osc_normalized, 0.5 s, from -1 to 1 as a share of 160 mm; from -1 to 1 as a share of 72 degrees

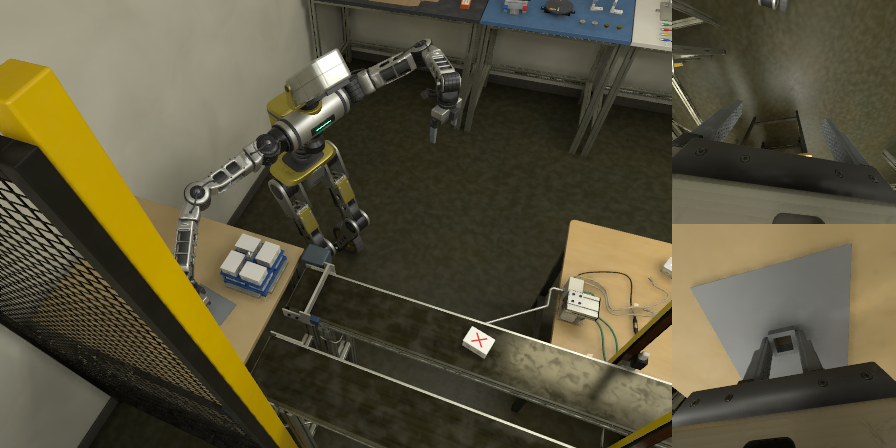R 218 -735 -17, 0 0 -100, -97 -24 0, 33. L 449 279 257, 0 0 -100, 0 100 0, 110. Base. Camera 1164 -839 1456, -47 37 -80, 70 71 -8

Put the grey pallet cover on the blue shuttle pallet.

[0.001, 0.035, 0.496, 0.000, 0.000, 0.000, 0.56, 0.000, 0.000, 0.000, 0.000, 0.000, 0.000, -1.00, 0.000, 0.000, 0.000]
